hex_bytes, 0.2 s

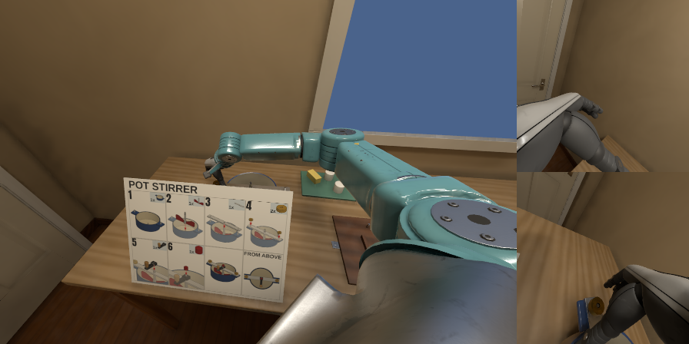R -156 461 489, 0 100 0, -65 0 76, 70, tips 15 -12 123, 15 102 125, 6 43 75. L -431 31 179, 56 45 70, 77 3 -64, 96, tips 15 12 123, 21 -106 124, 4 -106 125. Base. Head -40 40. Camera 553, 0 64 76, 100 0 0

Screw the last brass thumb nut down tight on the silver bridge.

7FF7F877480080080058D7FD85380D7F7772817800800800800800800800800800000800800800800800800800800800800800800800800
